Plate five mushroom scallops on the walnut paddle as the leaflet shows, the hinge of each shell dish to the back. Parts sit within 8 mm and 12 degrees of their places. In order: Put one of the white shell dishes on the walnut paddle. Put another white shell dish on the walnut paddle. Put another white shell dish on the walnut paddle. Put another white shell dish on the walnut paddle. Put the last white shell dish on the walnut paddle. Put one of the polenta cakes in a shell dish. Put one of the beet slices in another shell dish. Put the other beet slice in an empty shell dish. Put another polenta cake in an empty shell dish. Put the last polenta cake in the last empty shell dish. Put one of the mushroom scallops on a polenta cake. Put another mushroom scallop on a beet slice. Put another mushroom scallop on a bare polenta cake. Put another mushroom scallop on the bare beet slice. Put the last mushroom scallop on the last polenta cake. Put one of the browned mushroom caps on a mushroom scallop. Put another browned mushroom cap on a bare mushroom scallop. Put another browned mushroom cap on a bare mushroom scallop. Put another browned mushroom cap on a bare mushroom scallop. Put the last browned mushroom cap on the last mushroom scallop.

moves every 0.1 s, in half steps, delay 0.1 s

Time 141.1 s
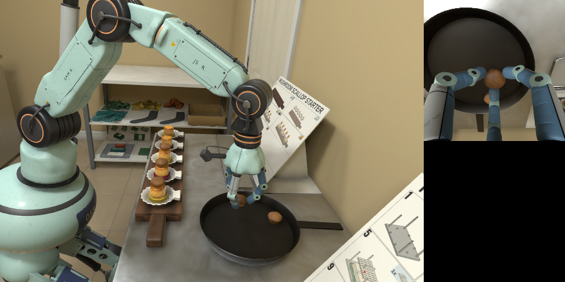C525 R527602387500600500548500588030t500477646i520512646m479512646e451508416

R442480590
R440488591
R440490591
R440490591i495496498
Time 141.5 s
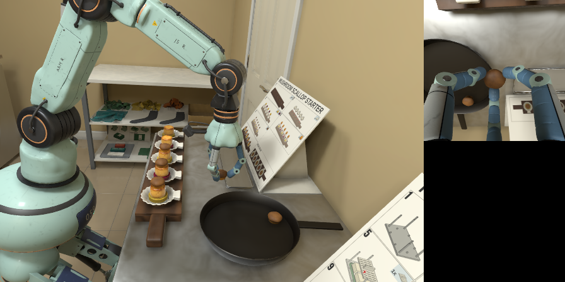C525 R515597406501600500548500588030t500477646i520512646m479512646e438498425

R439490593
R441492594
R442492592
R441490594
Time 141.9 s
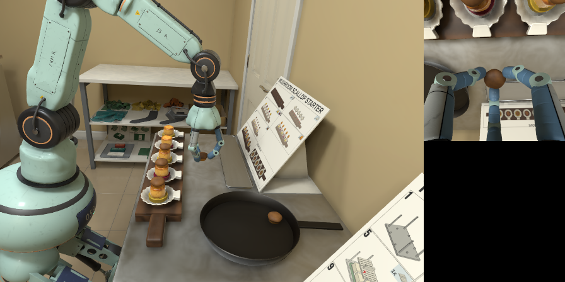C525 R502595427501600500548500588030t500477646i520511646m480512646e424492431

R442490592
R442492592
R442492590
R446492585
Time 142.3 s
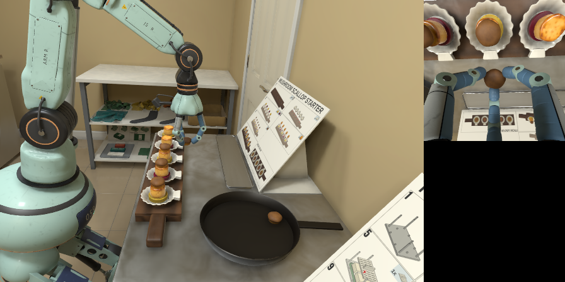C525 R488593447501600500548500588030t500477646i520511646m480512646e413489431

R459492567
R471496546
R485498523
hold
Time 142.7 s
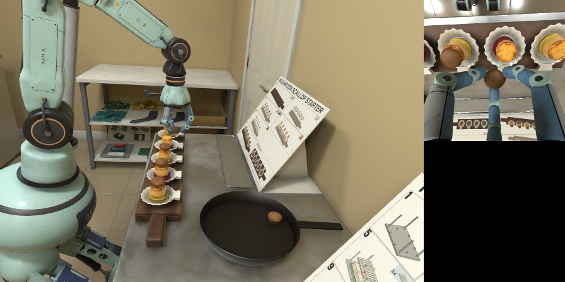C525 R479591462501600500548500588030t500477646i520511646m480512646e409488430

hold
hold
R485504508
R471508515
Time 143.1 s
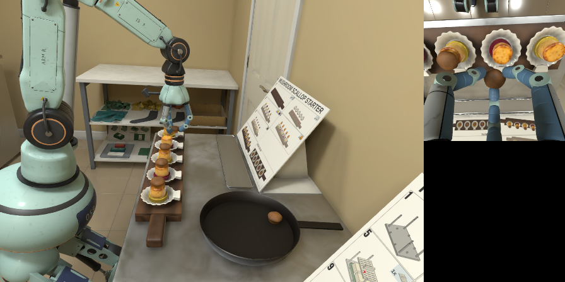C525 R478591463500600500548500588030t500477646i520511646m480512646e409488430

R469518516
R476526512
R488526507
R495520503i496497499m504498499
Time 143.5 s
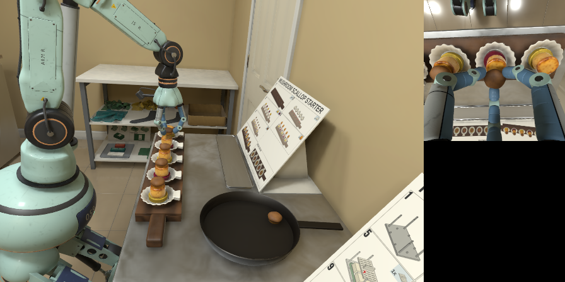C525 R472595466500600500548500588030t500477646i520511646m480512646e408488429

R500510500t500501500i499499500m501499500
Rt500499500i501501500m499500500
Rt500496500i503502500m497501500
Rm497502500
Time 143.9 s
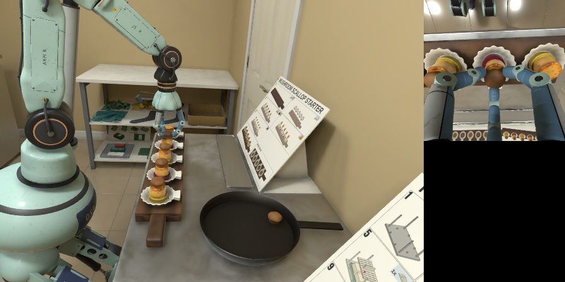C525 R472598466500600500548500588032t500476646i521512647m479512646e409488429

hold
Rt500498500i502501500
Ri502501500m499501500
hold
Rt500499501i501501500
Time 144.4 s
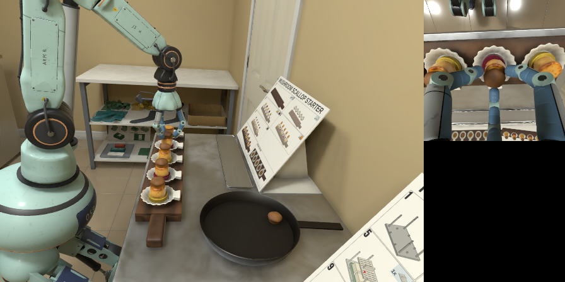C525 R472598466500600501548500588040t500472646i525514647m476514646e409488429

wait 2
R500482500
R503464497
R517468482500502500500
R534482466500506500500
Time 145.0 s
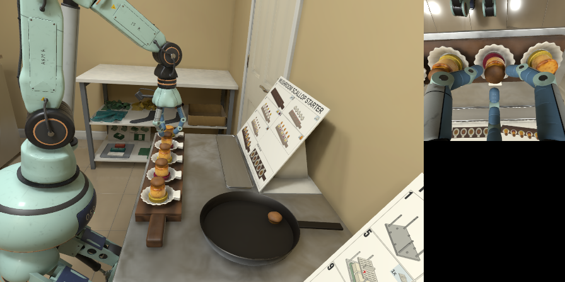C525 R472594466500600501548500588041t500471647i525514647m475514646e407488428

R554496448500508500500
R567506431498510499500
R572510427498514499500
R575512425498518499500
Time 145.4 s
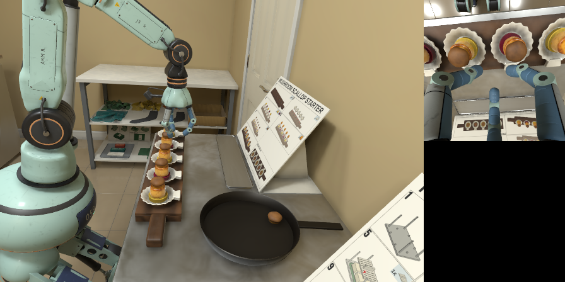C525 R483592455500600501553500585041t500471647i525514647m475514646e410489431

R575514425498520499500
R573516425499520498500
R573516425499522498500
R573514425498524499500
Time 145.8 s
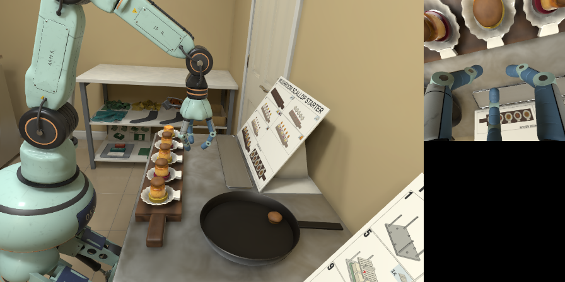C525 R497594440499600501563500578041t500471647i525514647m475514646e423492432

R573514425498524499500
R575516425499524498500
R574516427499522498500
R574514427498522499500
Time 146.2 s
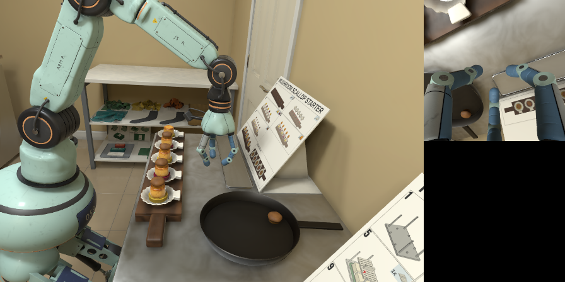C525 R515598421500600501577500563041t500471647i525514647m475514646e437498429

R575514425498522499500
R575516425499522498500
R573516425501520498500
R572514427501516498500
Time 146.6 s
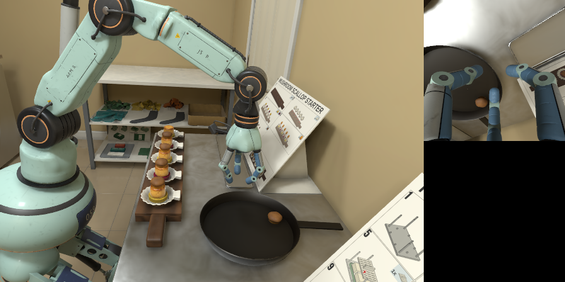C525 R531601405500600500587500550041t500471647i525514647m475514646e452508422

R572514427499514498500
R566514433498512499500
R552512448498508499500
R534508466499504498500
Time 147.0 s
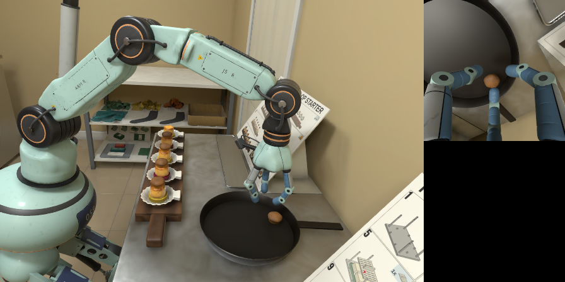C525 R546604389500600500592500540041t500471647i525514647m475514646e466523414

R517502484
hold
hold
hold
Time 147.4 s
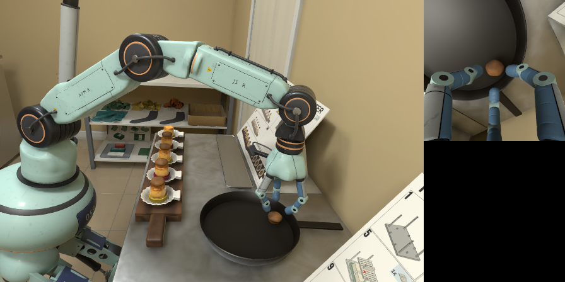C525 R551605384500600500592500538041t500471647i525514647m475514646e470528411

R500522500
R499542502
R499544502
R499534502
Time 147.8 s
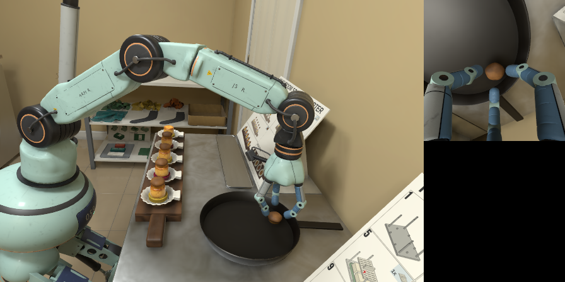C525 R551609384501600500592500538041t500471647i525514647m475514646e470529411

R500518500
hold
hold
Rt500506499i496498500m504498500
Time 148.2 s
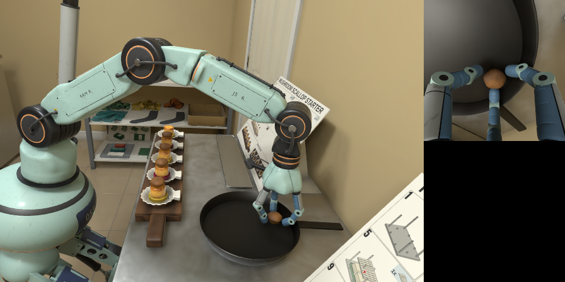C525 R551614384501600500592499538041t500471647i525514646m475514646e471530411

hold
Rt500505500i496498500
Rt500504500i496498500m504498500
Rt500501499i498499499m502499499
Rt500504498i494497497m506496497
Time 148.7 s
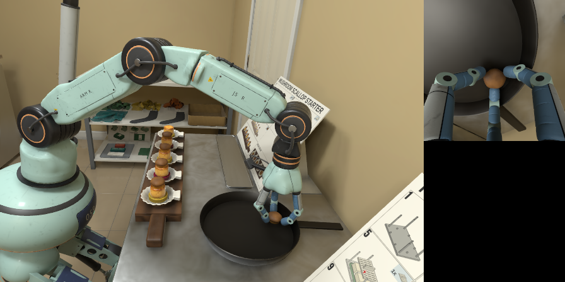C525 R551614384501600500592499538033t500476647i522512647m478513647e471530411

Rt500504498i493496497m507496497
Rt500505498
hold
hold
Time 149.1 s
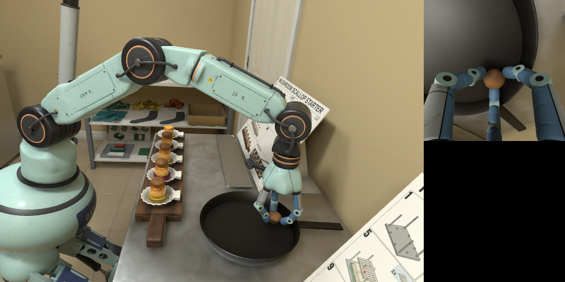C525 R551614384501600500592500538031t500477646i520511646m480512646e471530411

R500478500
R499454504
R487440517
R474438534
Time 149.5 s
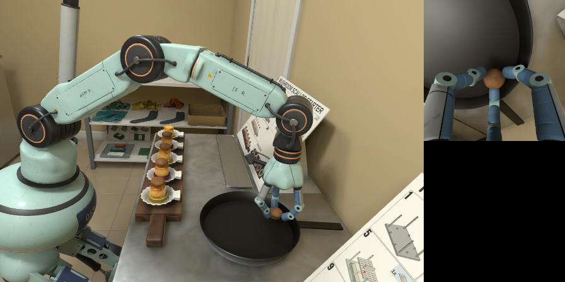C525 R551609385501600500592500538030t500477646i520511646m480512646e470529411

R457450557
R444466574
R438480582499498502500
R435488586
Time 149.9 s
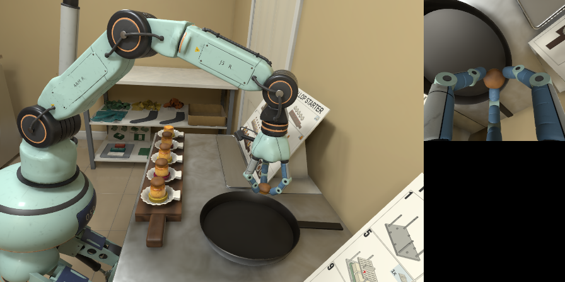C525 R542598396501600500592499538030t500477646i520511646m480512646e460515418

R435492584502498501500
R435494586502496501500
R437494586
R437492586501496502500
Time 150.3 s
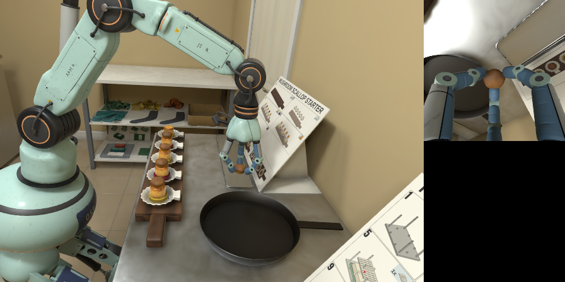C525 R528597415501600500592499540030t500477646i520511646m480512646e447503426

R437492584
R438492582502498501500
R435494584502496501500
R435494586
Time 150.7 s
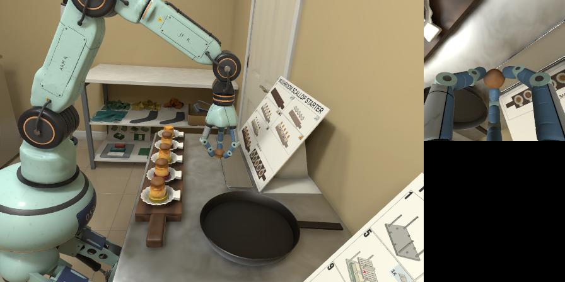C525 R514595434501600500591499542030t500477646i520511646m480512646e435496432

R437492584499496502500
R437492584
R437494584502498501500
R437494584502496501500
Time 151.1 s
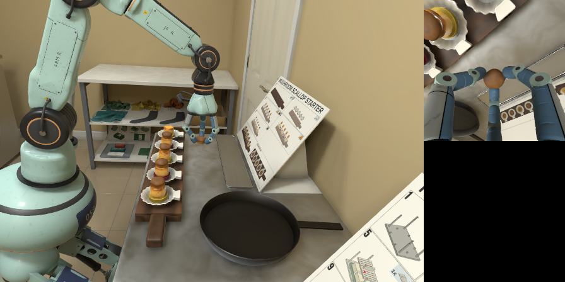C525 R500594453501600499590500544030t500477646i520511646m480512646e424492434

R437492584
R439492585501498502500
R440494583
R444494576502498501500
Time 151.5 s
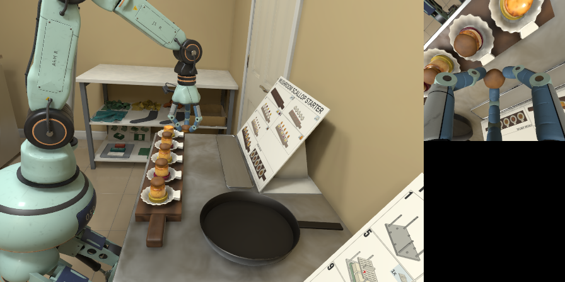C525 R486592472501600499589500546030t500477646i520511646m480512646e418490434

R456494561
R470496541
R486500521501500502500
hold
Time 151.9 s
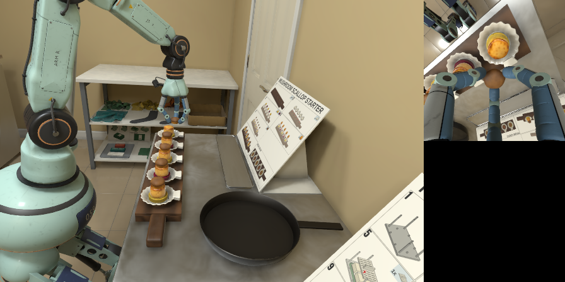C525 R476591485501600500588499547030t500477646i520511646m480512646e416490435

hold
hold
R489502511
R475508522
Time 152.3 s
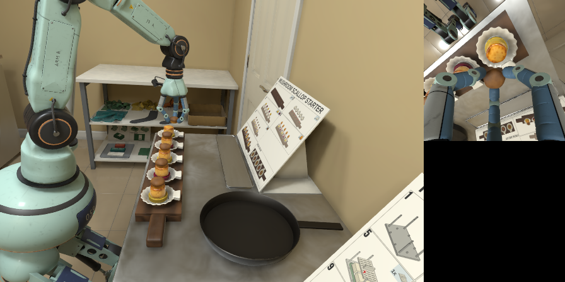C525 R476591486500600500588500547030t500477646i520511646m480512646e417490435

R473518524
R479526517
R489526509
R495520503t500503499i496497498m504497498
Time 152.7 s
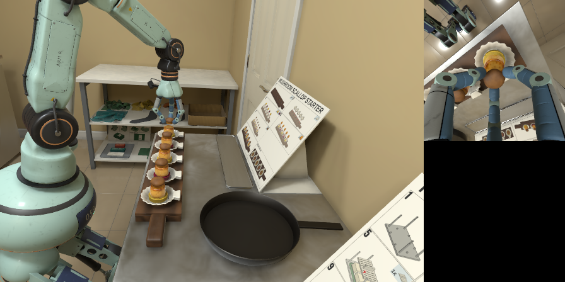C525 R471595490500600500588500547030t500477646i520511646m480512646e417490436

R500510500t500501500i499499500m501499500
Rt500499500i501501500m499501500
R500500500t500497500i503502500m497502500
Rt500497500
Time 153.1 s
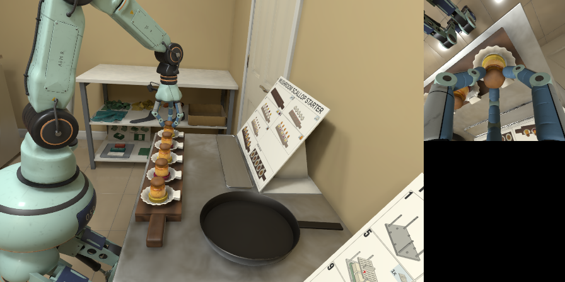C525 R470598491500600500588500547032t500476646i521511646m479512646e418490437

hold
Rt500498500i502501500m498501500
Rt500498500i502501500
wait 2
Ri500501500
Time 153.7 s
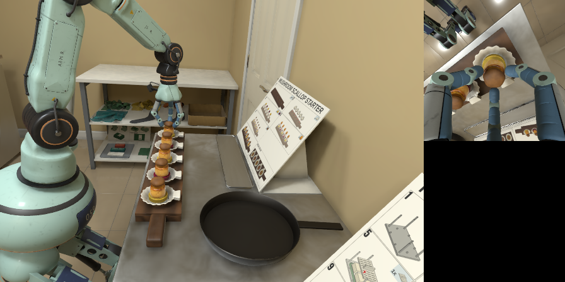C525 R470598491500600500588500547041t500472646i525514646m476514646e418490437

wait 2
R500480500
R500456500t500493500i506503500m494504500
R500430500500496500500t500481500i516509500m483510500
R500412500500490500500t500470500i526515500m474515500
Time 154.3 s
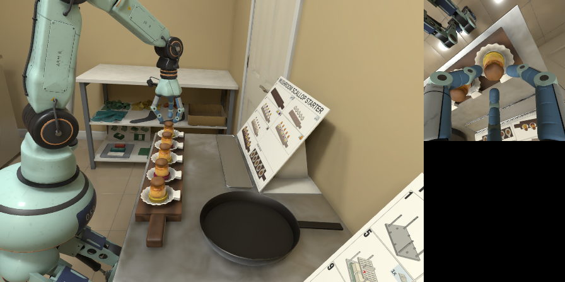C525 R470591491500600500588500547047t500468646i527516646m473516646e417490435

R499402498500484500500t500463500i532518500m468518500
R496402491500476500500t500462500i531518501m470517501
R489408472500472500500t500476500i521512500m479512500
R482420452498468501500i513508499m487508499
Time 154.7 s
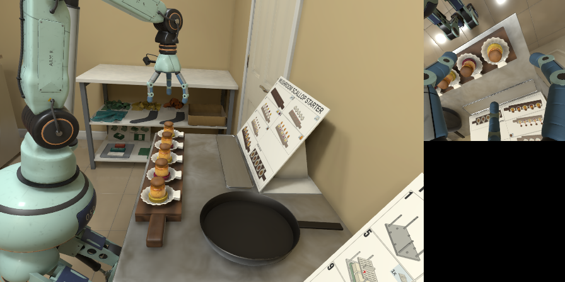C525 R469570489501600501580499560130t500424647i563536648m438536648e410488429

R473442432498468501500t500497499
R465466418500468500500
R462484411500470500500t500499500
R465496416498474501500
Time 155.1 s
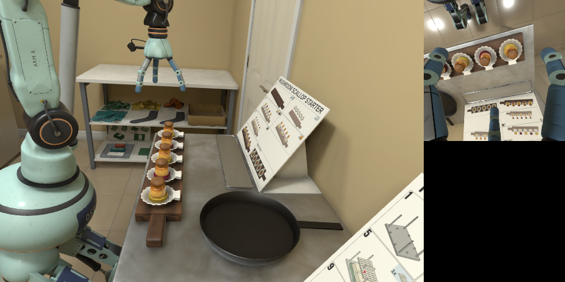C525 R463558473501600501563499577142t500418646i571541647m429541646e398488419

R474500435498482501500
R483502456498488499500
R492502477
hold
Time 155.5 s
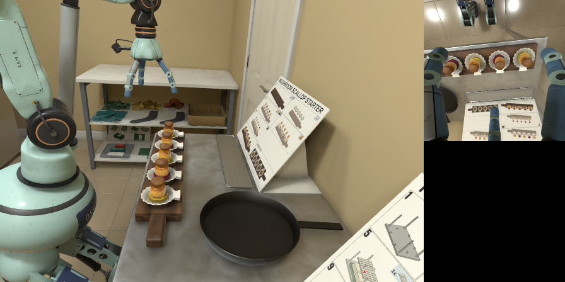C525 R457558460501600501553499585142t500418647i571541647m429541646e385489414

R500500500499500502500
hold
hold
hold
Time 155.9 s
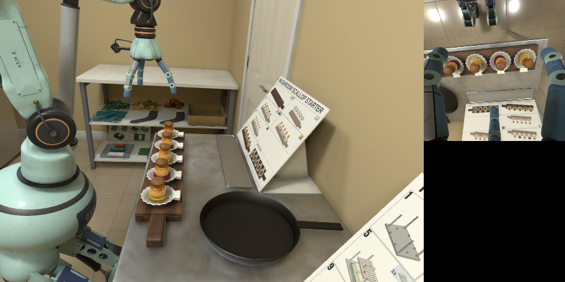C525 R457558460500600501553500585142t500418647i571541647m429541646e384489414

hold
hold
hold
hold
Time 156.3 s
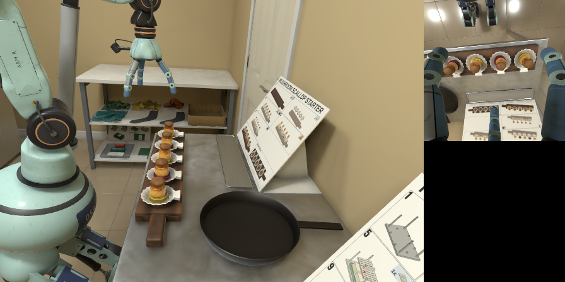C525 R457558460500600500553500585142t500418647i571541647m429541646e384489414

hold
hold
hold
hold
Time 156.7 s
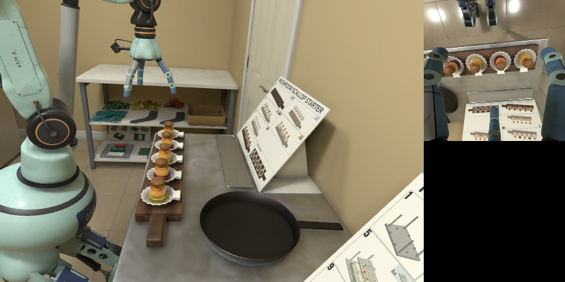C525 R457558460500600500553500585142t500418647i571541647m429541646e384489414

done
